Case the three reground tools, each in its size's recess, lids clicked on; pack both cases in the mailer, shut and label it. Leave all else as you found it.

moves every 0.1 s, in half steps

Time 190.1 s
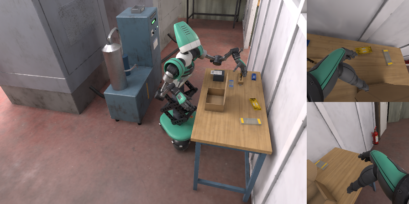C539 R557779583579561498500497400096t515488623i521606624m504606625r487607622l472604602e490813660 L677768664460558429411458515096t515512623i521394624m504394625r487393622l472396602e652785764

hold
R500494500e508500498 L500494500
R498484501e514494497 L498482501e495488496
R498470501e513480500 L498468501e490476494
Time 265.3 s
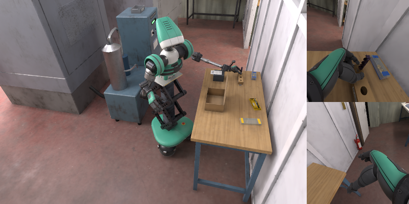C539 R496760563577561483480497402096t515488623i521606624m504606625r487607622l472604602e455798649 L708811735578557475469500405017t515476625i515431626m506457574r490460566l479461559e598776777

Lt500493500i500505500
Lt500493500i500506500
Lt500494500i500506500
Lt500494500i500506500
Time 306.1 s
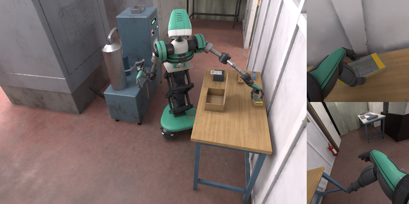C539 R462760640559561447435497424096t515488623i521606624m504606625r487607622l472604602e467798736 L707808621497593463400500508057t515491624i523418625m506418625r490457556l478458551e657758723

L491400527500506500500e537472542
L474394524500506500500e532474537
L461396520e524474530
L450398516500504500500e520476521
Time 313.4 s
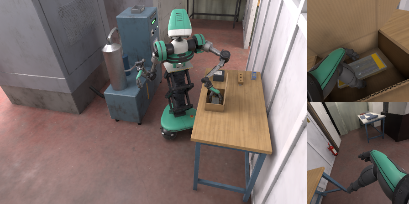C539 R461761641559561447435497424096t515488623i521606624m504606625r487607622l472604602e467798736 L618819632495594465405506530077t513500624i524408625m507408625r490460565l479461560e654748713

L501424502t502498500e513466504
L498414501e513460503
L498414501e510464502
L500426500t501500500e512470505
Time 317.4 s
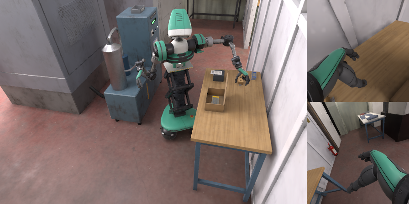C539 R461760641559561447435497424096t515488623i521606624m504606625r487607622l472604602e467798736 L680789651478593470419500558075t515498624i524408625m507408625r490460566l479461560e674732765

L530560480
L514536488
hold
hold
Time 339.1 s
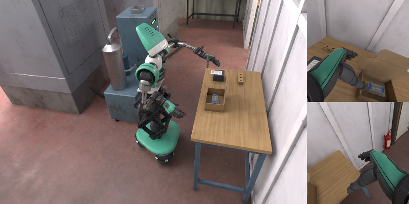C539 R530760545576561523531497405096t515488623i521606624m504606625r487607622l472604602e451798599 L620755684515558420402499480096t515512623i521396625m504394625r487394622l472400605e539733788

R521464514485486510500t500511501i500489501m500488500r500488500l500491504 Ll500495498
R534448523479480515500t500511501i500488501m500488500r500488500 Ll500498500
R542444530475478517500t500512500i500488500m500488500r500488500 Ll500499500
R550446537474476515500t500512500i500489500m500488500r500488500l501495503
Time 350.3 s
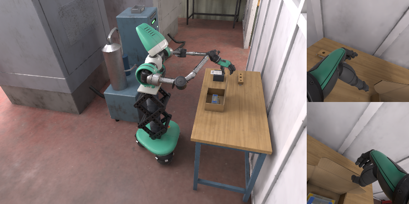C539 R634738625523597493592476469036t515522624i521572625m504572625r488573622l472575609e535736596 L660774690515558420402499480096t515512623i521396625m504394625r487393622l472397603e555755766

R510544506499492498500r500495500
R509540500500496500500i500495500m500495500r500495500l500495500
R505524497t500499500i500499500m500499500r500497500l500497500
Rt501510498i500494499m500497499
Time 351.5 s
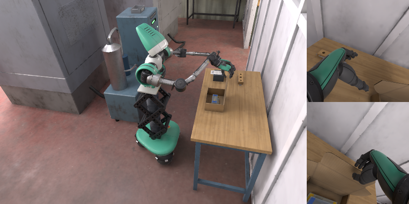C539 R636747626524597494593475473022t515528625i521565625m504565625r488566622l472568609e534740595 L660774690515558420402499480096t515512623i521396625m504394625r487393622l472397603e555755766

Ri500501500
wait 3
Rt500503500i500497500m500497500r500496500l500496500
Rt500505500i500496500m500495500r500495500l500495500
Ri500496500r500495500l500495500
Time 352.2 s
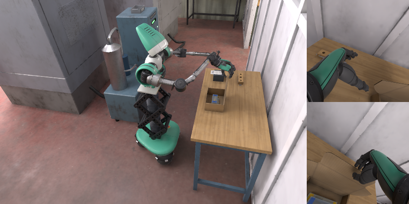C539 R636747626524597494593475473016t515531624i521562625m504562625r488562622l472564609e534740595 L660774690515558420402499480096t515512623i521396625m504394625r487393622l472397603e555755766

Rt500504500i500495500m500495500r500495500l500495500
Rt500504500i500495500m500495500r500495500l500495500
Rt500504500i500495500m500495500r500495500l500494500
Rt500504500i500495500m500495500r500494500l501494500
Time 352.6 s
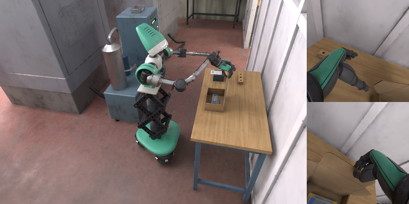C539 R636747626524597494593475473005t515536624i521557625m504556625r488556622l472557609e534740595 L660774690515558420402499480096t515512623i521396625m504394625r487393622l472397603e555755766

Rt500504500i500495500m500495500r500494500l501494500
Rt500504500i500495500m500495500
Rt500502499i500499499m500500499r500498499l500496500
Rt501508497i500497498m500499499r500497499
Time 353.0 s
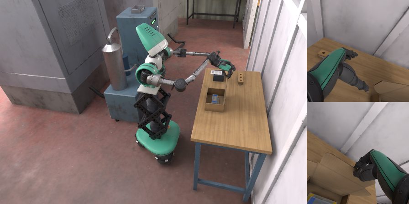C539 R636747626524597494593475473001t515537625i521553625m504553625r487553622l473552609e534740595 L660774690515558420402499480096t515512623i521396625m504394625r487393622l472397603e555755766

Rt502514495i499495497m500498498
Rt502514495
Ri499494498m500497498r501496498
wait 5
R484504504495502485500
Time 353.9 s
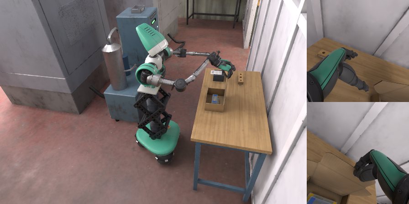C539 R636747626524597494593476474000t515539624i520553625m504553625r487553622l472551609e534740595 L660774690515558420402499480096t515512623i521396625m504394625r487393622l472397603e555755766

R468508507491502469500
R460514509490500463500
R460520509488500463500
R464526509489500465500e463544463
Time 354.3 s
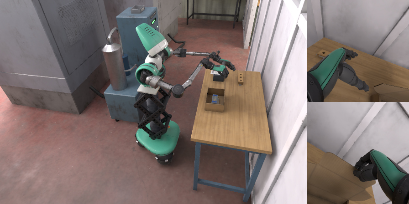C539 R629748628547587487584451476000t515539624i520553625m504553625r487553622l473551609e528750586 L660774690515558420402499480096t515512623i521396625m504394625r487393622l472397603e555755766

R468532507491502464500e463542467
R471542506491502464500t500512496m501496499
R476550506491500464500t501513496r501496498
R483558502492500466500
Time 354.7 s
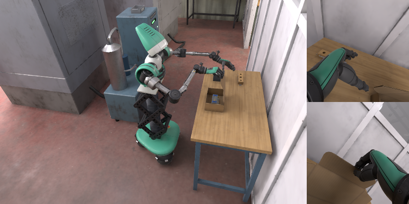C539 R623749630567572480569430480000t515540624i520554625m504554625r487554623l472552610e520759580 L659774690515558420402499480096t515512623i521396625m504394625r487393622l472397603e555755766

R487564500492500466500
R491562500492500466500
R491554500491500464500r500497499
R493550499490500463500e479530504
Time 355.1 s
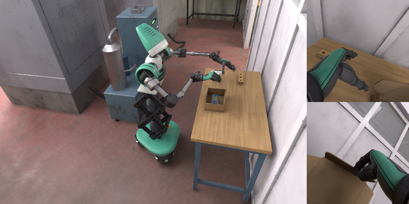C539 R620759631584548475546412487000t515540624i520554625m505554625r488553622l473550609e513768579 L660774690515558420402499480096t515512623i521396625m504394625r487393622l472397603e556755766

R497550499490500463500e487524509
R505552497490500463500e494522519 L500500500
R509552495491500464500e502520526
R513550495491500464500
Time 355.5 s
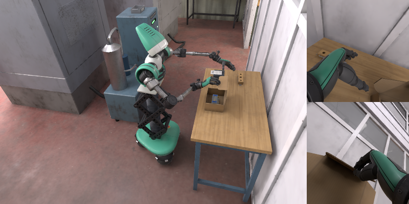C539 R620768630594521473520402494000t515540624i520553625m505554625r487553622l473551609e512772583 L660774690515558420402499480096t515512623i521396625m504394625r487393622l472397603e555755766

R515542495490500467500
R510528497494500479500
Rt501513495i500494498m500496498r500499500
hold
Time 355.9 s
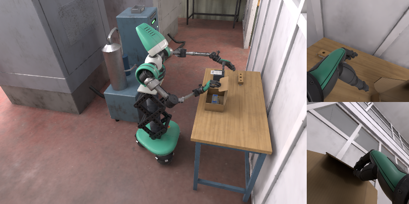C539 R622772630596504472503400499000t515539624i520553625m504554626r487553622l473551609e514774588 L660774690515558420402499480096t515512623i521396625m504394625r487393622l472397603e555755766

R502506499
Rt501514494
hold
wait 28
R500506500t501508497i500497498m500498499 L502502499500496500500t500491502i500505501m500505500r500505500l500504502
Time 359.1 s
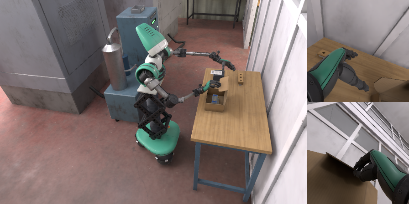C539 R622772630596504472503400498000t515539624i521553625m504554625r487553622l473551609e514774588 L660774690515558420402499480096t515512623i521396625m504394625r487393622l472397603e555755766

R498504501t500501500i500499500m500499500r500499500 L503506496500494500500i500511501m500511500r500511500l500508504
R487502505t500499500i500501500m500501500r500501500l500501500 L504508495499492498500t500492501m500512500r500512500l500504502
R474498506t500499500i500502500m500502500r500502500l500502500 L506510495499490498500t500495500m500505500r500505500l500503501
R453492513t500499500i500502500m500503500r500503500l500503500 L505510493500490500500m500503500r500503500
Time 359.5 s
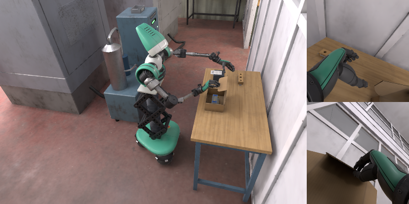C539 R620772631596504472504400498003t515537624i521555625m504555625r487554622l473551609e513775586 L661776689519558421403499476082t515503625i521407626m504405625r488405622l473405607e555756766

R435484517t500498500i500503500m500503500r500503500l500504500 L504508494500490500500t500498500
R426474518504500503500t500492500i500509500m500508500r500508499l500512500 L503506496499490498500t500487501i500506500m500505500
R425466516510500502500t500487500i500516499m500512500r500515500l500517500e470502473 L501504497499492498500t500496500i500501500m500501500
R432456503521500505500t500483500i500518500m500516500r501515499l500516500 L503504496500492500500t500487500i500506500m500504500
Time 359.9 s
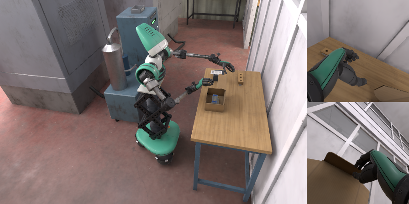C539 R605767634596507472506400495019t515530624i521564625m504564625r487563622l472563609e506776581 L662777688526557422405500468069t515494625i521410626m504408625r488406622l473409608e555758765

R441450490530502507500t500482500i500517500m500517500r501515500l500515500 L503506496500492500500t500506499i500497500m500499500
R448452477536502509500t500481500i500516501m500518500r500517500l499521500 L503508496500490500500
R451460469536502509500t500481500i500516500m500518500r500520500l500519499 L502508495499490498500
R458472461536504509500i500512500m500513500r500516500l501514498 L502506495499488498500m500499500
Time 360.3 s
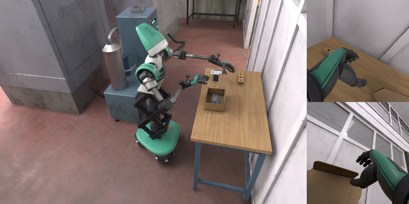C539 R593758630595520475512405471064t515508625i521586626m504586626r487585622l471588610e500777576 L663779687531557424407500462076t515498624i521408626m504407625r488406622l473409608e555760763

R463482454538504508500l501507497e473498478 L502506495500488500500
R468490447538502508500 L501504497500490500500
R475496441536502509500i500501500 L502504499500492500500
R483506437536504509500 L501502497499492498500
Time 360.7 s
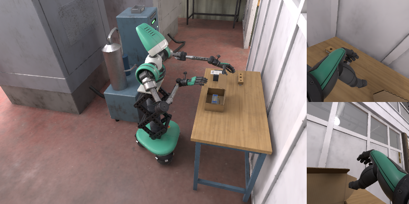C539 R587756621593531480517415450077t515500624i521593625m504593626r488594622l473592608e492776571 L663780687536557426410500456077t515499624i521407626m504407625r488406622l473409608e555763761

R490512431536504509500 L501502497499490498500
R499518427536502509500e459480467 L501504497500490500500
R508522424536502509500e462474465 L501504497500490500500
R520528420536502509500e467474470 L500504496500488500500
